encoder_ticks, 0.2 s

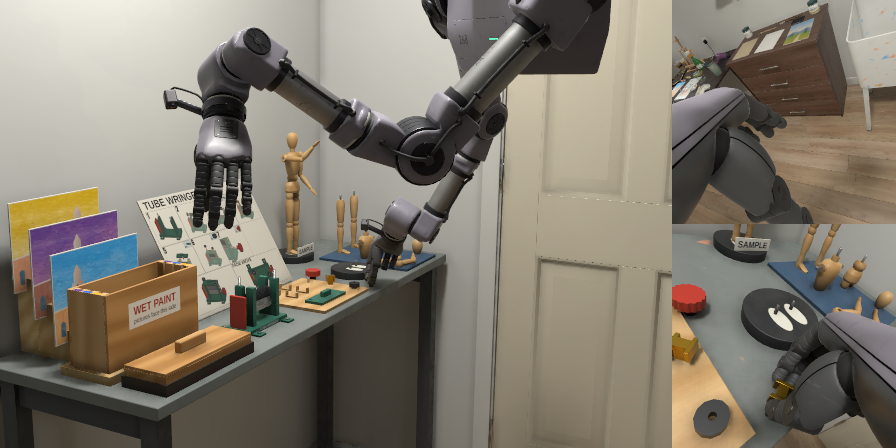R joints -38 30 59 -31 -31 156, 60 -637 23, 25 -6 -97, -25 -97 0, 18, tips 15 30 125, 22 63 125, 5 63 125, -11 40 66, -27 38 59. L joints 34 -12 91 131 108 -113, 597 198 373, 12 -2 -99, -13 -99 0, 96, tips 15 12 123, 26 -105 124, 5 -106 125, -16 -106 122, -40 -102 103. Torso joints 687. Base. Camera 767 1425 601, -28 -94 -20, -96 28 0
1613,2391,2725,1698,1700,3819,18,15,30,125,22,63,125,5,63,125,-11,40,66,-27,38,59,2434,1917,3079,3534,3276,765,96,15,12,123,26,-105,124,5,-106,125,-16,-106,122,-40,-102,103,687,0,0,2048

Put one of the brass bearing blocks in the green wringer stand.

1598,2397,2765,1723,1674,3800,2,17,46,120,22,57,124,5,57,122,-11,40,63,-27,38,57,2434,1916,3079,3534,3276,766,96,15,12,123,26,-105,124,5,-106,125,-16,-106,122,-40,-102,103,687,0,0,2048
